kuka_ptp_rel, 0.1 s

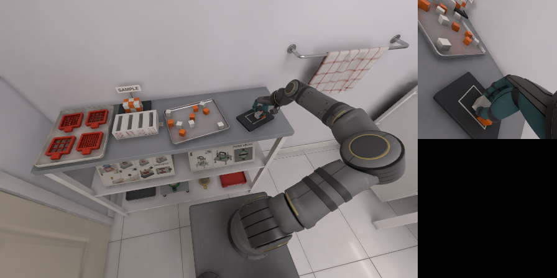R joints 83 52 72 95 -27 42 -39, 509 -181 49, 0 1 -100, 91 42 0, 18, tips 13 24 104, 18 54 105, 3 54 105. Torso joints 532. Base. Camera 12 145 595, 58 -11 -81, -18 -98 0

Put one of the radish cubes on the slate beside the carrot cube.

PTP_REL {A1 -0.21, A2 0.29, A3 -0.37, A4 -0.01, A5 -0.14, A6 -0.32, A7 -0.13}
GRIP(3.6)
